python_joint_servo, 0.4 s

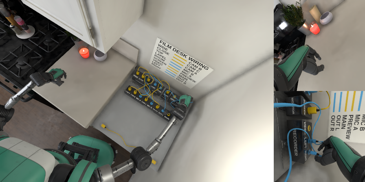R joints 62 52 -19 47 40 -41 -52, 654 -694 105, 24 -70 -67, 96 26 7, 10, tips 15 30 124, 15 66 125, 7 44 74, -10 40 66, -21 39 59. L joints 56 44 -36 110 42 -91 40, 559 203 102, -1 0 -100, -100 0 1, 9, tips 15 -30 124, 15 -65 125, 6 -43 74, -10 -40 66, -21 -39 60. Torso joints 228. Base. Camera 268 -336 1028, 36 2 -93, 27 -96 8
right.servo_j([1.077, 0.906, -0.329, 0.819, 0.705, -0.717, -0.910])
right.gripper.move(0.010)
right.move_thumb(0.015, 0.030, 0.124)
right.move_index(0.015, 0.066, 0.125)
right.move_middle(0.007, 0.044, 0.074)
right.move_ring(-0.010, 0.040, 0.066)
right.move_little(-0.021, 0.039, 0.059)
left.servo_j([0.985, 0.768, -0.636, 1.918, 0.728, -1.587, 0.694])
left.gripper.move(0.009)
left.move_thumb(0.015, -0.030, 0.124)
left.move_index(0.015, -0.065, 0.125)
left.move_middle(0.006, -0.043, 0.074)
left.move_ring(-0.010, -0.040, 0.066)
left.move_little(-0.021, -0.039, 0.060)
torso.move(0.228)
base.move(0.000, 0.000, 0.000)

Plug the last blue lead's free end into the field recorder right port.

right.servo_j([1.153, 0.883, -0.369, 0.768, 0.664, -0.774, -0.942])
right.gripper.move(0.009)
right.move_index(0.015, 0.064, 0.125)
right.move_middle(0.006, 0.044, 0.074)
left.servo_j([0.984, 0.769, -0.636, 1.917, 0.729, -1.586, 0.693])
left.gripper.move(0.010)
left.move_middle(0.007, -0.044, 0.074)
left.move_little(-0.021, -0.040, 0.059)
